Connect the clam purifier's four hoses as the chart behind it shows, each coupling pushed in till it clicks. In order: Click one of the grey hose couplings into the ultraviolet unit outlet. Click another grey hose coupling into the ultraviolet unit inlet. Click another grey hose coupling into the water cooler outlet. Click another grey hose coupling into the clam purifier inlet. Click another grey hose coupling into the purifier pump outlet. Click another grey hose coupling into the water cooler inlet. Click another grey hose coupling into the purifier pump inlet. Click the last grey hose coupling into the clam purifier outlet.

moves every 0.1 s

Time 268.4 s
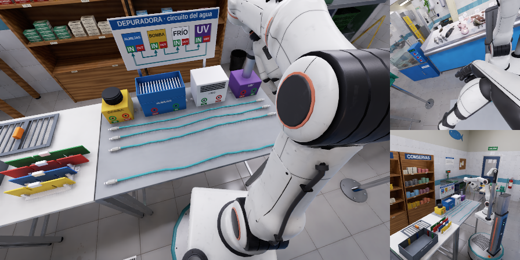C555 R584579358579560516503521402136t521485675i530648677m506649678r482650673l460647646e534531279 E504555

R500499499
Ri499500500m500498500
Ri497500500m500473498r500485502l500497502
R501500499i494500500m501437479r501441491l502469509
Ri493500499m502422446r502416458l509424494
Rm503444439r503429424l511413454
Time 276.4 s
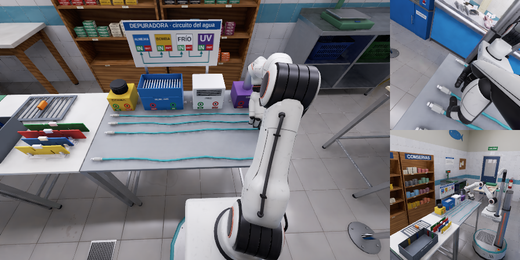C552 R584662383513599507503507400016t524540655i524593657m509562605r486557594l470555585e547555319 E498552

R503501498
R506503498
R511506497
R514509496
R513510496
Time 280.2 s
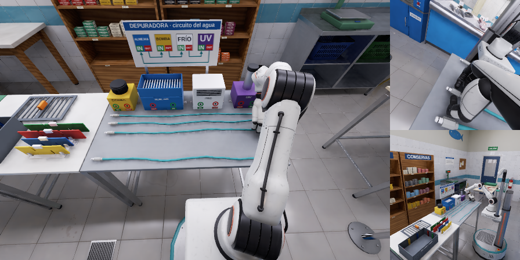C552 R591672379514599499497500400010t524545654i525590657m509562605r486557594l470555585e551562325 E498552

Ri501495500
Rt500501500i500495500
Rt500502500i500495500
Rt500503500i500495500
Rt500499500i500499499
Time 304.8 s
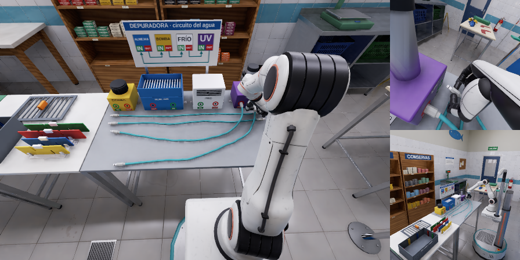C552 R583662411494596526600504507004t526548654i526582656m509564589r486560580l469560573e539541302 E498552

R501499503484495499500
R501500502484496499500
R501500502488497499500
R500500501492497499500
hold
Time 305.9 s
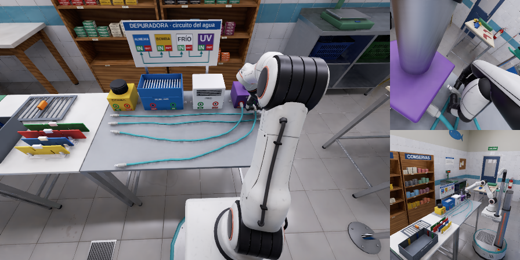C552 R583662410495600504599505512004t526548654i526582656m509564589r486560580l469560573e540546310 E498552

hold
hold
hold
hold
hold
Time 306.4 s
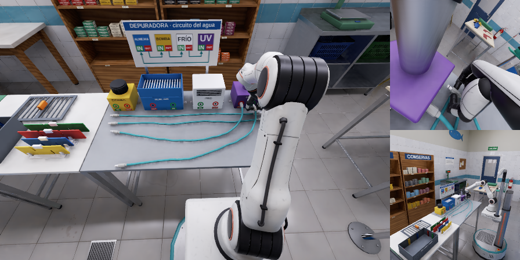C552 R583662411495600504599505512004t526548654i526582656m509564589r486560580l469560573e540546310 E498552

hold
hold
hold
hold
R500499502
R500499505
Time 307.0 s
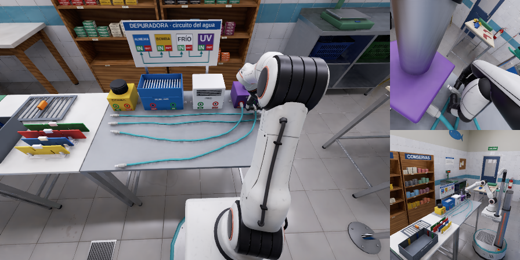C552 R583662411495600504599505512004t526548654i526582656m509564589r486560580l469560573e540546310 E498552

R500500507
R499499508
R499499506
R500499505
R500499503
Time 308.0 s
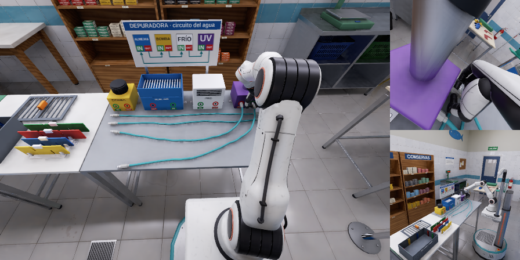C552 R583663416495600504599505512004t526548654i526582656m509564589r486560580l469560573e540549314 E498552

hold
hold
R500498502500501500500t501516493i503484492m500499501l501499500
R499498505500502500500t502523489i504478487
R499498506500503500500i504477487
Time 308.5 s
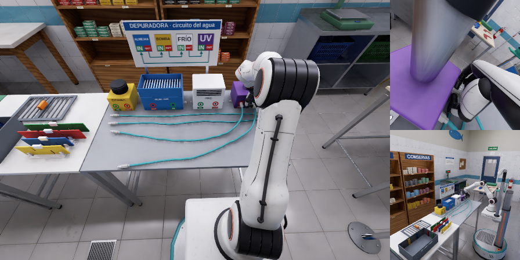C552 R583663416495600504599505511003t525548654i527582656m509564589r486560580l469559573e540550315 E498552

R499498505501503500500t503524488i504476486
R499497504506502500500m500501499r499501499
R500497501511501500500
R500496499514500500500
R500497499515500500500
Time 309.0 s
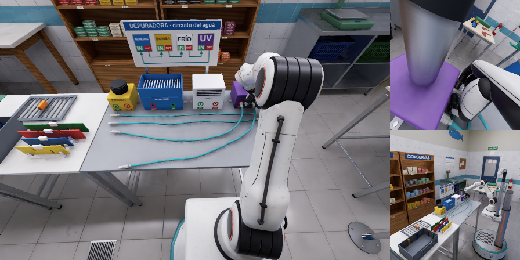C552 R583663418495598518600504507003t525549654i526582657m509564589r485561580l469559573e540547311 E498552

R500497499515500500500
R500496500513500500500
R500495502505502500500
R499495505498504500500
R498496507496506500500
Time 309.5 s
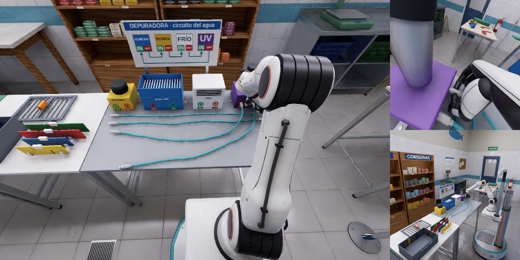C552 R583663419495595532600503505003t524549654i525582657m509564589r485561580l469559573e539545308 E498552

R498496509498507500500
R497496509499507500500
R497496510500506500500
R497496510500506500500
R497497508499505500500
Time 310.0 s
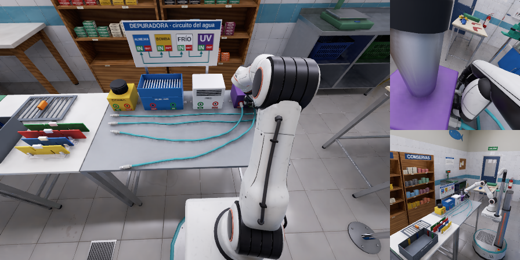C552 R582662422500595530599504490002t520550653i525582657m509564589r485561580l469559573e538548313 E498552

R497497509499504500500
R497497509500503500500
R497497509
R497497509500500499500
Rt508521489
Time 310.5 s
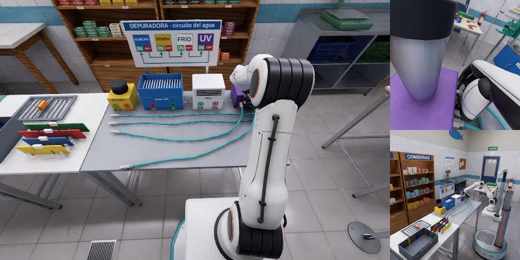C552 R582662422502595530599503484001t518551653i525582657m509564589r485561580l469559573e538550315 E498552

R497497508499499500500
hold
hold
R498497504500493500500t509520491i505477487l500501499
R499498500500488500500t509516493i504481489m500500499r500501499
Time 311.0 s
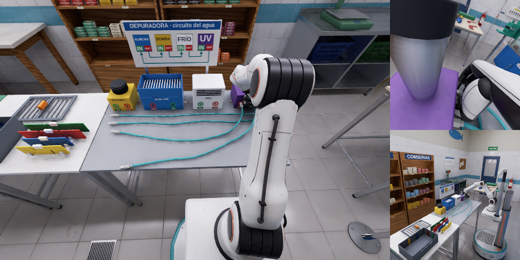C552 R582662422500595530599504487001t518551653i525582657m509564589r485561579l469559572e538549314 E498552

R500498497499486500500t508511496i503485492
R500499495499487500500t506507497i502489494r500501499
R500499496499492500500t503506498i501491496
R499499497499497500500t502505498i501492496
R499499497t501505498i501494497
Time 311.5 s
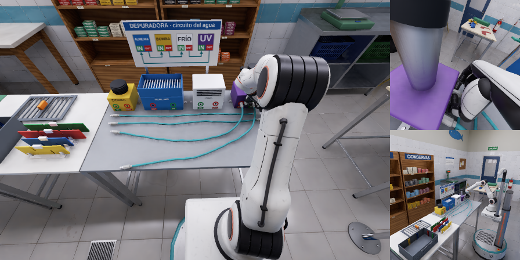C552 R583662421495596529600503505004t523549654i525583658m509564588r486562579l468560572e539546309 E498552

Rt501504498m500500501
R500499499500500500500t500504498i501494497
Rr500500501
Rl501499501
hold
R500499499
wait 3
Ri501495497
Rt500502499i500497499
Rt500499500i500500501
Ri500501500
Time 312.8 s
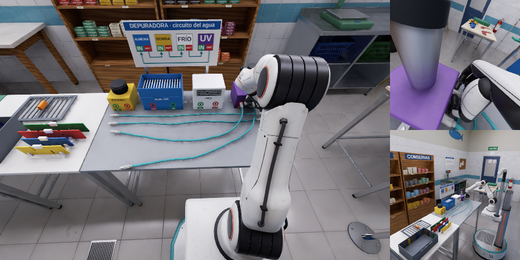C552 R583662421495596529600503505006t522546655i525584658m509564589r486561580l469559572e540546309 E498552

Rt500498500i500502500
Rt500498500i500502499
Rt500496500i499503500
Rt501493500i499509499m500498507r500500504l500499502
Rt501495500i499508499m500499508r500497508l501497507
Rt502498500m500499508r500498505l501498505
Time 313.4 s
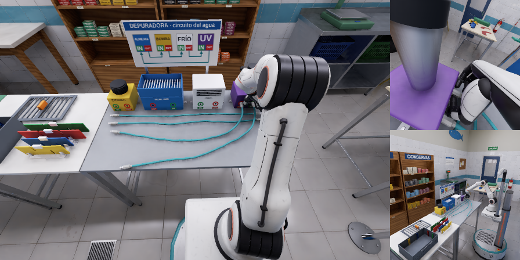C552 R583662421495596529600503505016t523540654i524592657m509563595r486560584l469558575e540546309 E498552

Rm499500508r500497508l502497505
Rm499499507r500498506l501498504
Ri500499500m500499506r500499506
Ri500499500m500500503r500500503l501500503
Rm500500502r500500502
Rl500501502
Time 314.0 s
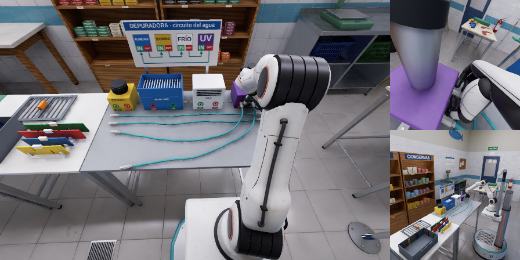C552 R583662421495596529600504505015t524541654i524593657m509561605r486557594l470555584e540546309 E498552

hold
Rt500499501
R500498498
R499495495
R497491492
R494486489500499499500
R485483485499496499500
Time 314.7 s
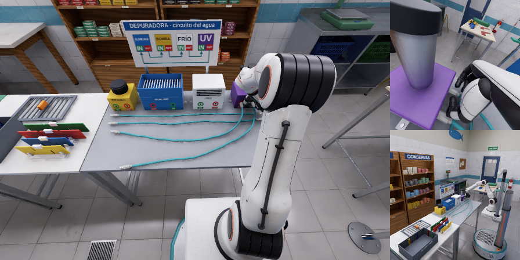C552 R581658418496596529600503506016t524540655i524593657m509561605r486557594l469555584e539543306 E498552

R475481480498492499500
R464482475498489499500
R455485471498487499500
R449487469497485499500
R447488469496484499500
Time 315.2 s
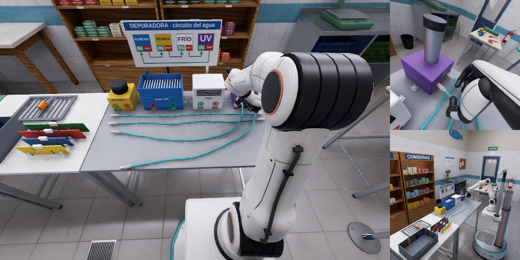C552 R560650404493597525597500526016t524540655i524593657m509561605r486557594l470555584e533534288 E498552

R448488469496484499500
R448488469497484499500
R448488469497484499500
R447488468496483499500
R447488469496483500500
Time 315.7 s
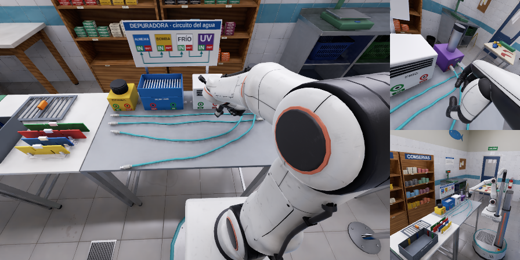C552 R532643387492598518584497553016t524540655i524593657m509561605r486557594l470555584e530530267 E498552

R447488469496484500500
R448490469496484500500
R447492470496483500500
R447496471496484500500
R446501471497483501500
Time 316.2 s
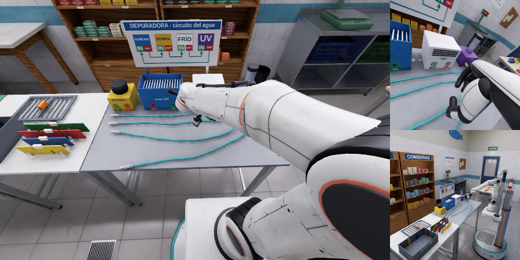C552 R502638371491599511565498576016t524540655i524593657m509561605r486557594l470555584e534529255 E498552

R447507471498483501500
R446510471498483502500
R447513472498483502500
R447513472498483502500
R446513472498483502500
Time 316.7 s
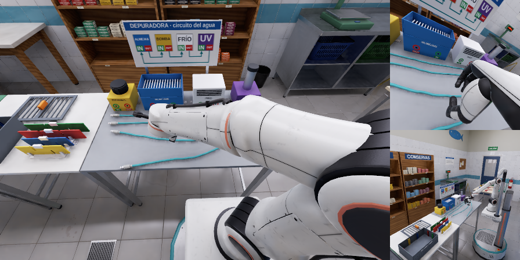C552 R472644355489599506538498592016t524540655i524593657m509561605r486557594l470555584e535529256 E498552

R446513472498483502500
R446513472499483502500
R447513473499483502500
R446513472498483502500
R446513472498483502500
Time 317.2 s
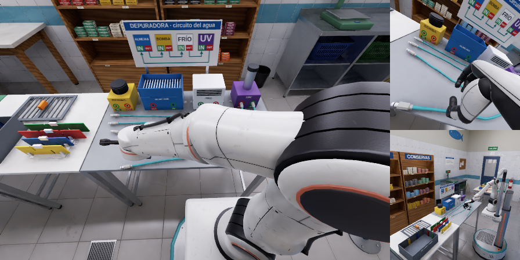C552 R443651339488599502508499600016t524540655i524593657m509561605r486557594l470555584e526529262 E498552

R451514475499485502500
R459517479499487501500
R471518485499491502500
R481518490499494502500
R490514495
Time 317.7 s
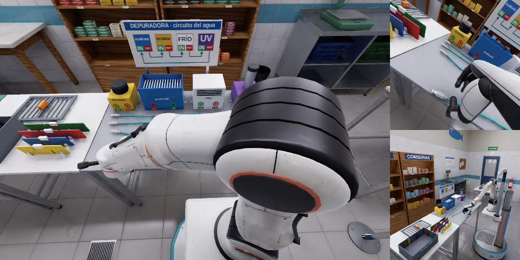C552 R423661329488599498487500599016t524540655i524593657m509561605r486557594l470555584e513532267 E498552

R497510499
R500506500
hold
R501499500500499501500
hold
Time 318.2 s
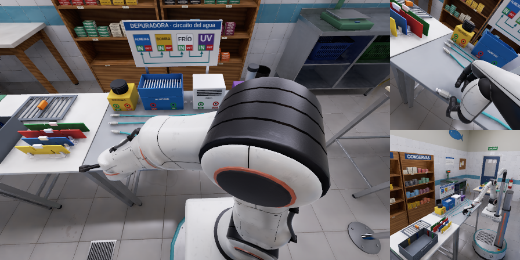C552 R422664329487599498486500599016t524540655i524593657m509561605r486557594l470555584e511532268 E498552

hold
R499500499
R496502498
R493505496
R490507494500499501500
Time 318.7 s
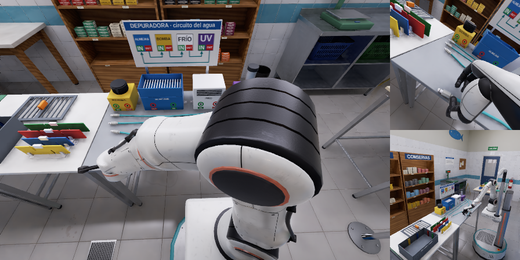C552 R420665328487599498486500599016t524540655i524593657m509561605r486557594l470555584e509533268 E498552

R490509493500498501500
R493509496
R497508498
R499507499
R500506500
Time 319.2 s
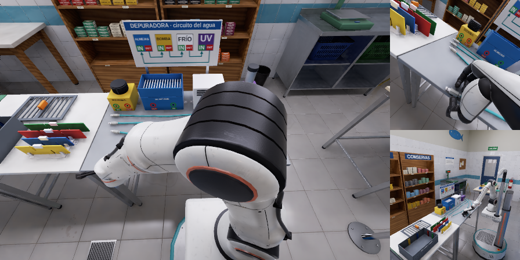C552 R416670326486599498484500599016t524540655i524593657m509561605r486557594l470555584e504534270 E498552

R501505500
R501502500
hold
Rt500500499
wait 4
R501500500
hold
hold
Rt500503500i500496500
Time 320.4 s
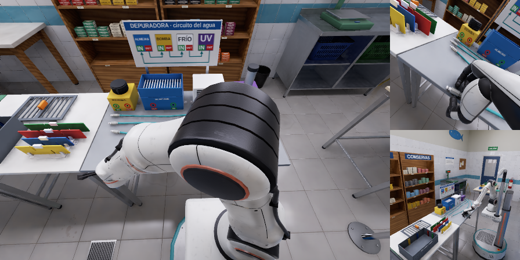C552 R416672326486599498484500599016t524540654i524593656m509561605r486557594l470555584e503535270 E498552

Rt500505500i500495500
R501500500
Ri500495500
Rt500502500i500495500
hold
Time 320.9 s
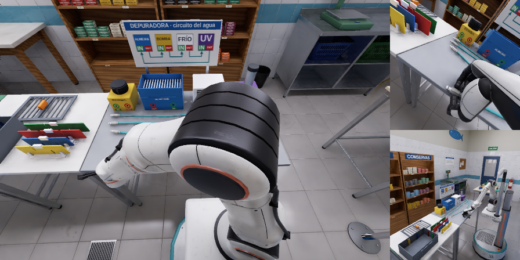C552 R416672326486599498484500599008t524545654i525587657m509561605r486557594l470555584e503535270 E498552

Rt500502500i501495500
Rt500503500i501495500
Rt500503500
Rt500501499i500498499r500500499
Rt501505497i501495497m500500496r500500496l501501497
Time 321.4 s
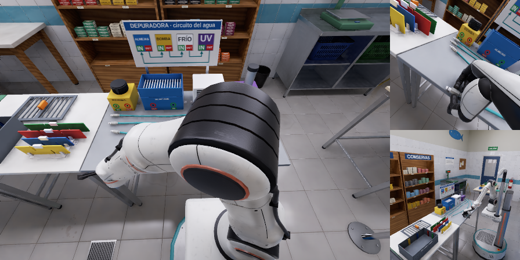C552 R416671326486599498484500599005t524547655i526583657m509561605r486557594l470555584e503535270 E498552

Rt501509496i501491495l501501496
Rt501509496m500500495r500500496
Rt501510496i501491496m500500495r500500496l501501496
Ri502491496r500500496
Rm500500496r500501496l501501497
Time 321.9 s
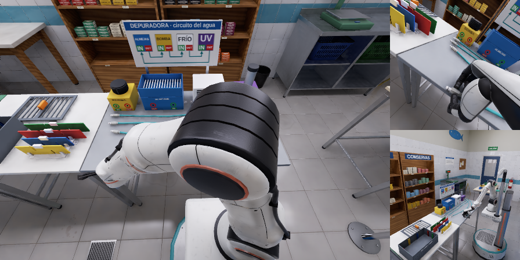C552 R416672326486599498484500599003t524548654i526582656m509562597r486557587l470557578e503535270 E498552

Rm500500496r500501496l500501497
hold
R501496500m500500496r499501496l500501497
R501493500m500501496l500501497
R503488501501501500500
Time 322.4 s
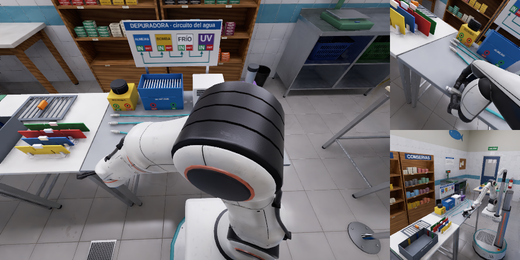C552 R416670326486599498484500599003t524548654i526582656m509562592r486558582l469559574e504534270 E498552

R505484504501502501500m500502498r500502498
R512479508501506504500
R519477513501509506500
R526477517502513507500
R531479521502516509500
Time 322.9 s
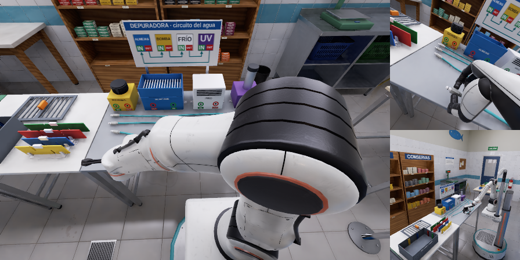C552 R425658333476597504501497600004t524548654i526582656m509564590r486560580l469559573e515531266 E498552

R534479524503518510500
R535479524503519510500
R534480523503519510500
R535480524503519510500
R535479525504518510500
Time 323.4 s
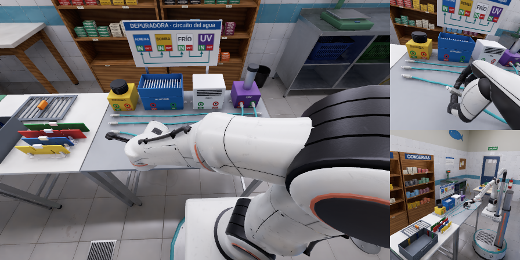C552 R443647347460590519537496593004t524548654i526582656m509564590r486560580l469559573e529529261 E498552

R534480525504518509500
R535482524503519508500
R536484524503519508500
R538489525502518506500
R541495526501518503500
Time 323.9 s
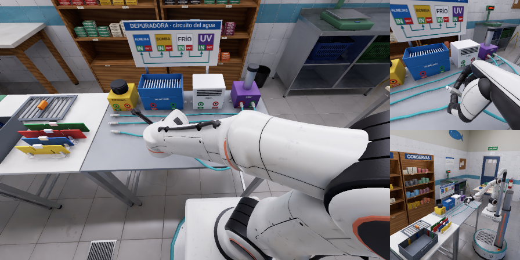C552 R461638360456582536563500578004t524548654i526582656m509564590r486560580l469559573e537529255 E498552

R545501526500518501500
R547506526500518499500
R548508527499518498500
R548508528499519498500
R548509528499519498500
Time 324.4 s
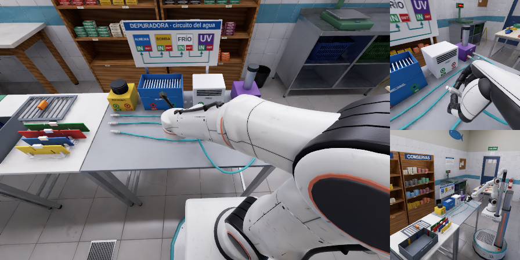C552 R489642377471583548587502550004t524548654i526582656m509564590r486560580l469559573e532529259 E498552

R548509527499518498500t502510497m500500499r499501499
R547509527499517498500
R544510527499517497500
R539512527498516497500
R533514526496513497500
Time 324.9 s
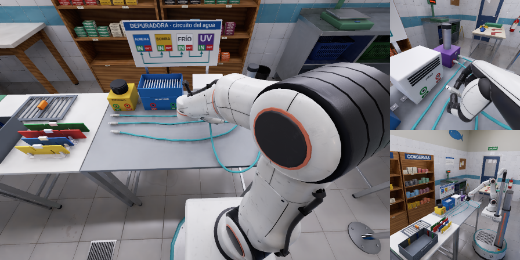C552 R512647391486585550597502524004t525548654i526583656m509564589r485561580l469559572e525531273 E498552

R525517525495510498500
R518519525495509498500
R515520525494508498500
R514519524494507498500
R512516520495505499500
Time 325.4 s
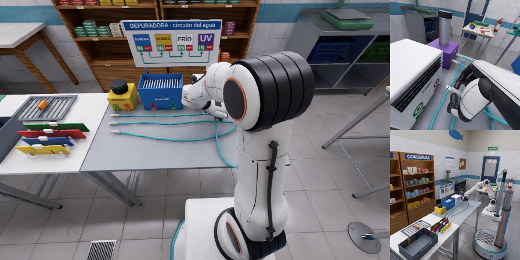C552 R523657404496591542600501508004t525548654i526582656m509564589r485561580l469559572e520537293 E498552

R510513516496504499500
R507508511498503499500
R504505506499502500500
R502501502
hold
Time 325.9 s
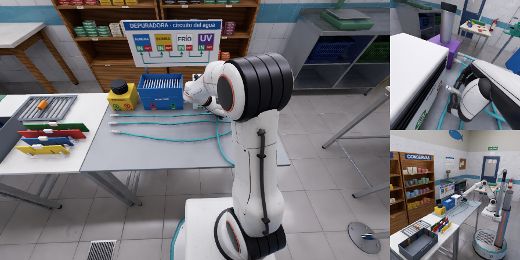C552 R526662409498593537600501503004t525548654i526582656m509564589r485561580l469559572e519541301 E498552

hold
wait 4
R500499498
hold
hold
hold
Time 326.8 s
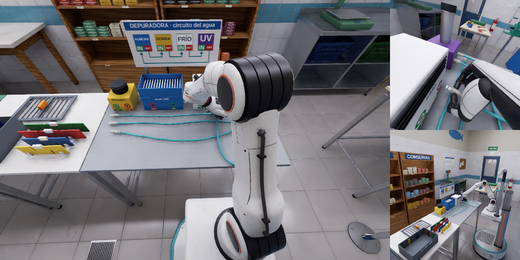C552 R526662409498593537600501503004t525548654i526582656m509564589r485561580l469559572e519541301 E498552

R501499501497500499500
R502499503493499499500
R502499505488499500500
R502499507485499500500
R502499508485498499500
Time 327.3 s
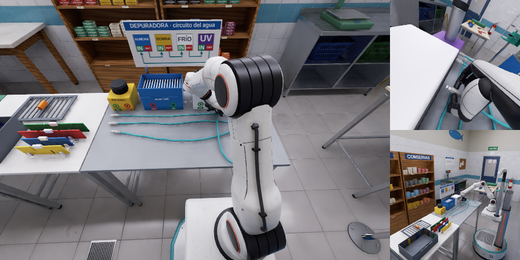C552 R527662411499598522600500504004t525548654i526582656m509564589r485561580l469559572e518545307 E498552

R502500508487498499500
R501500507492499500500
R500499506
R500498504
R501499503
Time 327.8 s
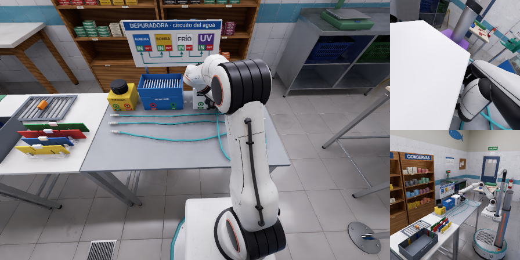C552 R527662414499600509600500506004t525548654i526582656m509564589r485561580l469559572e517550313 E498552

hold
hold
hold
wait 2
R500499501500501500500t501512495i502488494m500500501
R500499504499502500500t502520490i503481489r500500501l500500501
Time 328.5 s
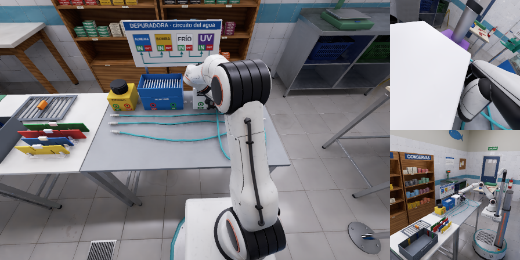C552 R527663414500600509600500505004t525548654i526582656m509564589r485561580l469559572e517550314 E498552

R500498505t502524488i504478487
R501498506501499500500t503524488i505477487r500501500
R501498504508498500500r500501499l501500499
R501498501514499500500i505477486
R500497499517500500500m500500499
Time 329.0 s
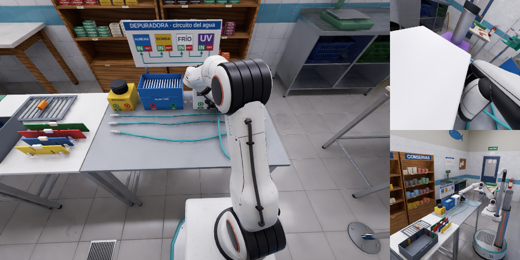C552 R527663417500598519600499505003t524549654i526582656m509564590r486561580l469559572e518549312 E498552

R500497499515500500500
R500496502507502500500
R500496505498505500500
R499496507496506500500
R499496509498507500500
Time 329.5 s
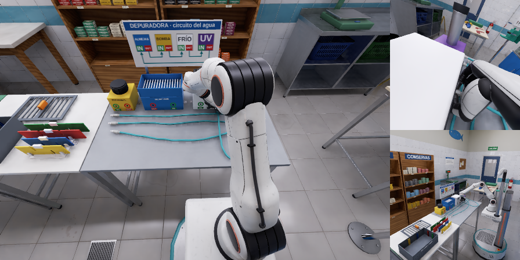C552 R527662418501596528600499500002t522550654i526582656m509564589r486561580l469559572e517548311 E498552

R499497510500507500500
R499497511500506500500
R499497511500506500500
R499497509499506501500
R500496509500504501500
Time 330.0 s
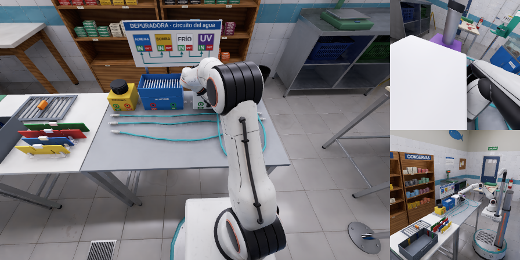C552 R527662420505596527599499485002t519550653i526582656m509564589r486561580l469559572e515553317 E498552

R500497509500503500500
R500497509
hold
hold
R500497505500496500500t509520490i504478488r500500499
